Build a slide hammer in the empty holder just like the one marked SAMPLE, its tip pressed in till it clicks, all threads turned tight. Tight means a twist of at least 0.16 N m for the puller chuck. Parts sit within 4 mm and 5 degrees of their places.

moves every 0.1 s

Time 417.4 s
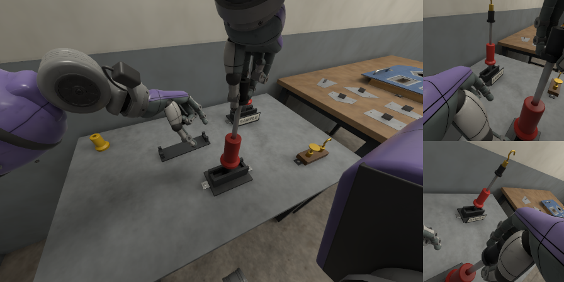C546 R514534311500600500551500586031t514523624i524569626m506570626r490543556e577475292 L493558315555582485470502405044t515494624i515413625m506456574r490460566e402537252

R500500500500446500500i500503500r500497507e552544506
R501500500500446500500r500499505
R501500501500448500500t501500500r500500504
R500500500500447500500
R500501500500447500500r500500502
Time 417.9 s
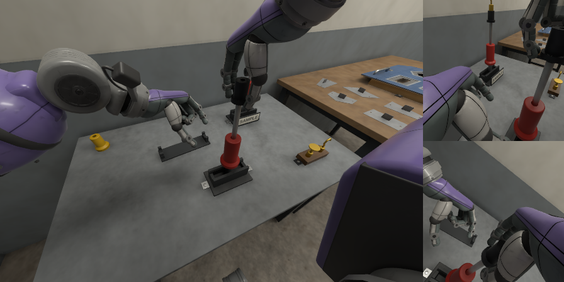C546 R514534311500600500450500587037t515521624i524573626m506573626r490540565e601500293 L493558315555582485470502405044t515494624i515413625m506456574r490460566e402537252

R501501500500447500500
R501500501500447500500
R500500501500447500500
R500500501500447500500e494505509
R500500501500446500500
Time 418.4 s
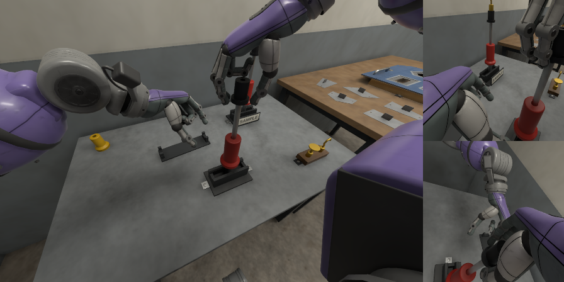C546 R514534311500600500401500510037t515521624i524573626m506573626r490540566e605512294 L493558315555582485470502405044t515494624i515413625m506456574r490460566e402537252

R500500501500446500500
R499500500501447500500
R499500500500446500500
R499500500500446500500e465486524
R500501500500447500500
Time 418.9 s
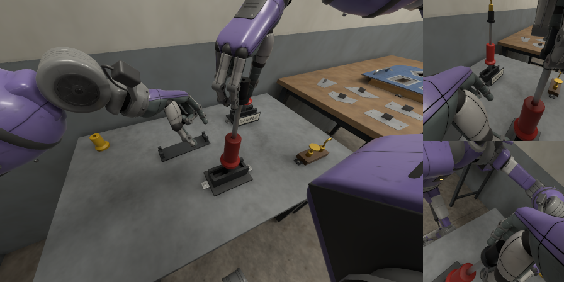C546 R514534311500600500428500431037t515521624i524573626m506573626r490540566e592504304 L493558315555582485470502405044t515494624i515413625m506456574r490460566e402537252

R500501500500446500500
R499500500500447500500
R499500500501448500500
R499500500501450500500
R500500499500454500500e470474498
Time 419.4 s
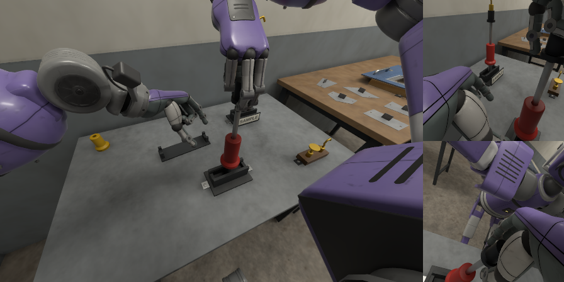C546 R514534311500600500524500403037t515521624i524573626m506573626r490540566e572499313 L493558315555582485470502405044t515494624i515413625m506456574r490460566e403537252

R500500500500467500500e480467489
R501499499500484500500
hold
hold
Ri500498499m501499499
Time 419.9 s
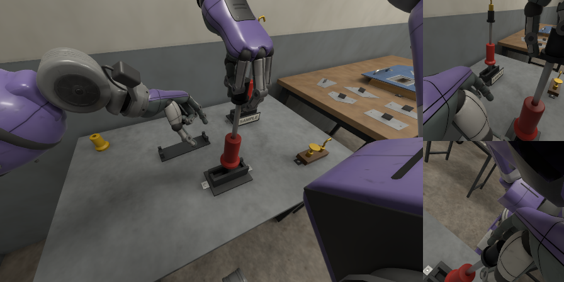C546 R514534311500600499551499414037t515521624i524573626m506573626r490540566e567491311 L493558315555582485470502405044t515494624i515413625m506456574r490460566e402537252

Rt500505500i500493499m501494499
Ri500494500
hold
Rt500499500i500501500m500496500
Rt500505499i499497499m500498500
Rt501516496i499492498m499494498r500500498
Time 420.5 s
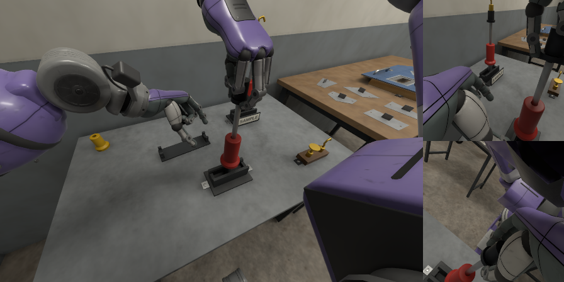C546 R514534311500600499551500414029t515524624i524568625m507567625r490540566e567491311 L493558315555582485470502405044t515494624i515413625m506456574r490460566e402537252

Rt502525492i498488497m499490496r500500497
Rt502519495i499491498m499492497
R499500500501513500500t502519495i499490498m500491497r500500497
R499500500501534500500i499489497m500490496r500500497
R500500500500549500500t501520494
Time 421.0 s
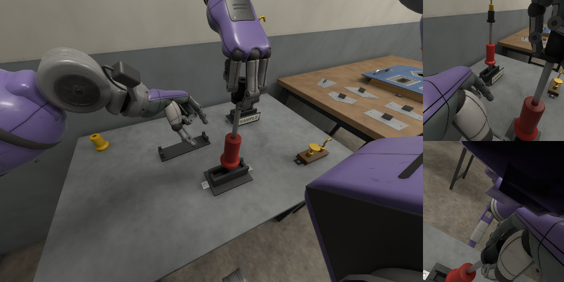C546 R514534311500600501531501405025t516526624i524566625m506567625r490540562e570491310 L493558315555582485470502405044t515494624i515413625m506456574r490460566e403537252

R500500501499553500500t501521494i498489497r500500497
R500500500500554500500m499490496
R500500500500553500500t502522493r500501497
R501500500500553500500t502523493i498489497m499489496
R500500500500553500500r500501498
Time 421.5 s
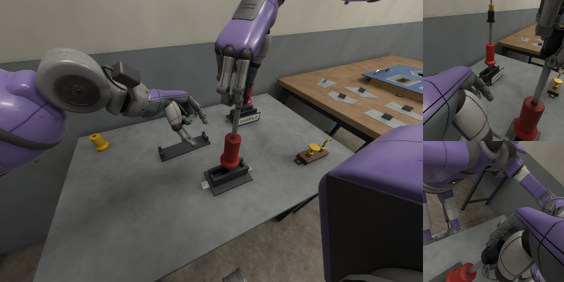C546 R514534311500600500439500420025t514526624i524566625m506567625r490541558e590495301 L493558315555582485470502405044t515494624i515413625m506456574r490460566e402537252

R500500500500553500500t503525492i498488497m500488496r500501498
R500500500500554501500t504527491i498487496m500487495
R501500500500554501500r500501499
R500500499500553500500
R500501499500553500500r500501500
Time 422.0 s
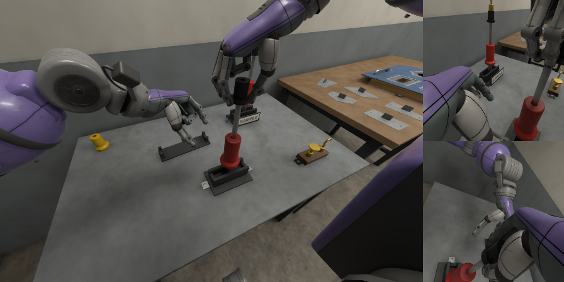C546 R514534311500600500401500514025t515527624i524565625m506567625r490543556e606504290 L493558315555582485470502405044t515494624i515413625m506456574r490460566e402537252

R500500500500553500500
R500500500499554500500
R500500500499555500500
R500500500500554500500
R500500500500553500500
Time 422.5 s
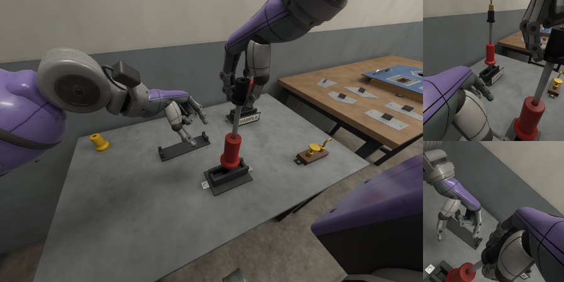C546 R514534311500600500446500584025t515527624i524566625m506567625r490543556e603487279 L493558315555582485470502405044t515494624i515413625m506456574r490460566e402537252

R500500500500554500500e453442483
R500501500500554500500e450461504
R499501500500554501500e449477522
R499500500500554501500e450489531
R499500500500554500500e453497534
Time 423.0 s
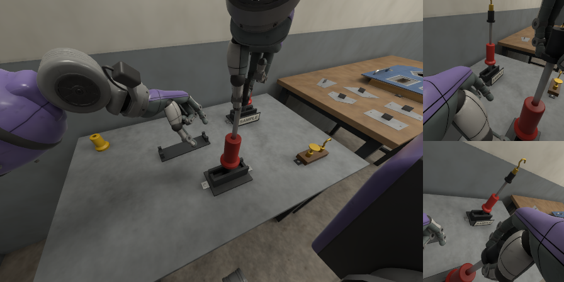C546 R514534311500600500548500588025t515527624i524565625m506567625r490543556e578468282 L493558315555582485470502405044t515494624i515413625m506456574r490460566e402537252

R499501500499554500500e456501530
R499501500500540500500e470504522
R500500500500520500500
hold
hold
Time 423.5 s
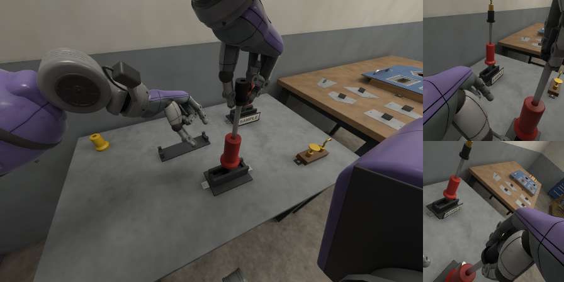C546 R514534311500600500582499558024t515527624i524566625m506567625r490543556e565469291 L493558315555582485470502405044t515494624i515413625m506456574r490460566e402537252

Rt504525491
Rt502512497i499494498m500494498
R499500500500499500500t500499500i500501500m500500501
R499500499500498500500m500501500
R500500499500494500500t500498500i500501500m500502500
R500501500499477501500t500498500i500501500m500502499
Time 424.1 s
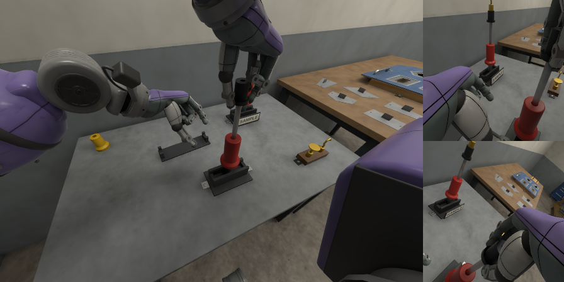C546 R514534311500600500579499561029t515525624i525568625m506569625r490543556e566469291 L493558315555582485470502405044t515494624i515413625m506456574r490460566e402537252

R500501500499459501500t500497500i500503500m500503500e535518505
R501500500500449500500t500496500i499505500m500504500r500498504
R501500500501447500500t500497500i499504500m500503500r500497506
R500500500500447500500t500499500i499502500m500501500r500498507
R500500500500446500500r500499506e549553506
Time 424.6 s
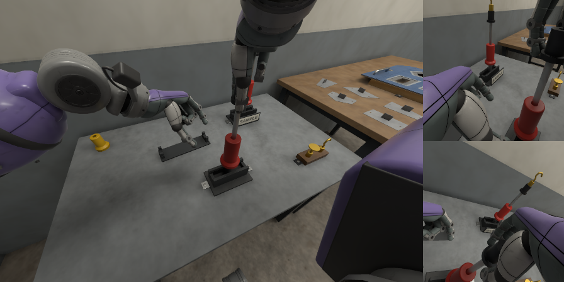C546 R514534311500600500516500599037t515521624i524573626m506573625r490541560e588483293 L493558315555582485470502405044t515494624i515413625m506456574r490460566e402537252

R501500500500446500500r500500504
R501500501500446500500r500500503
R500500501500447500500
R500500500500447500500
R500500500500448500500
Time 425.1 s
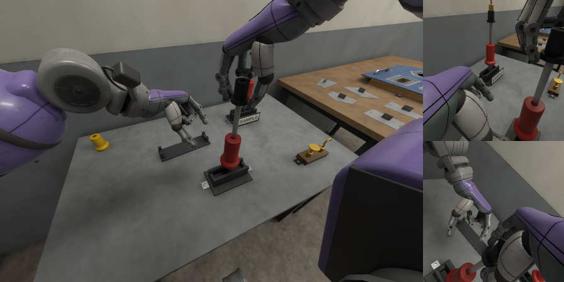C546 R514534311500600500421500562036t515521624i523573626m506572625r490540566e605508293 L493558315555582485470502405044t515494624i515413625m506456574r490460566e402537252

R501500501500447500500
R500501501500447500500
R500501501500447500500
R500500500500446500500e481491518
R500500500500446501500
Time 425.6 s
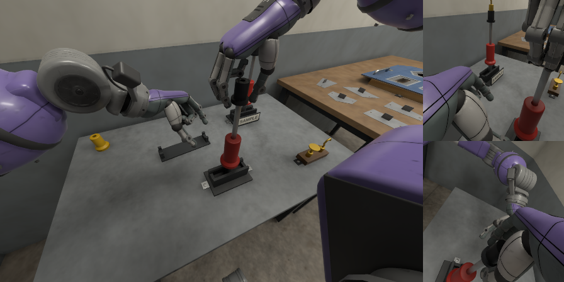C546 R514534311500600500402500482036t515521624i523573626m506572625r490540566e602509297 L493558315555582485470502405044t515494624i515413625m506456574r490460566e402537252

R499500500500445501500
R499500500501446500500
R499500500501446500500
R499500500500446500500
R500500500500446500500
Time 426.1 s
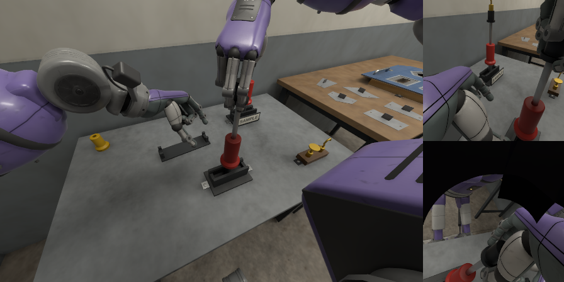C546 R514534311500600500468500405036t515521624i523573626m506572625r490540566e583501309 L493558315555582485470502405044t515494624i515413625m506456574r490460566e402537252

R500500500501448500500e462494516
R499501500501451500500
R499501500500453500500e468474499
R500500500500467499500e479465489
R501498499501485499500
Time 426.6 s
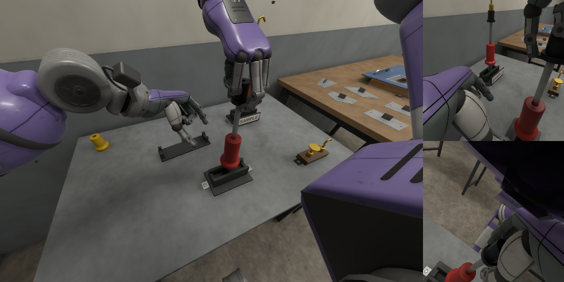C546 R514534311500600499549499413036t515521624i523573626m506572625r490540566e567492311 L493558315555582485470502405044t515494624i515413625m506456574r490460566e403537252

R501500500
hold
Ri500499500
Rt500505500i500495500m500495500
hold
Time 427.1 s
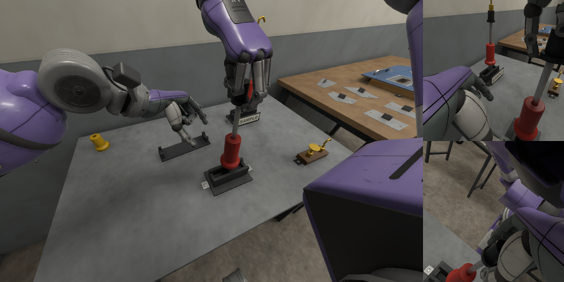C546 R514534311500600500551500414035t515522624i523571626m506572625r490540566e566491311 L493558315555582485470502405044t515494624i515413625m506456574r490460566e402537252

Ri500495500m500495500
Rt500501500m500495500
Rt501506499i500496499m500497499
Rt502517495i499492497m500493497r500500497
Rt503528491i498487496m499489495
Rt503528490m499488495r500500497
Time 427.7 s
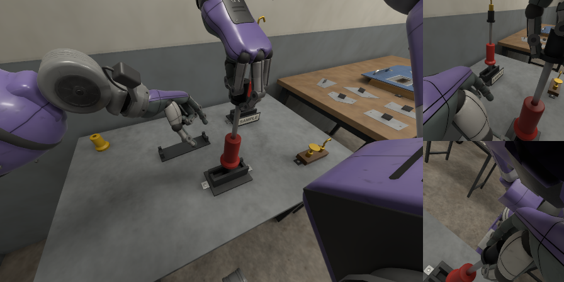C546 R514534311500600500551500414026t515526624i524567625m506567625r490541565e566491311 L493558315555582485470502405044t515494624i515413625m506456574r490460566e402537252

R500500500500513500500i498486496m499487495r500500497
R500500500500534501500
R500500500500548501500t502525491i498485496r500500497
R500500500500554500500r500500497
R500500500500554500500
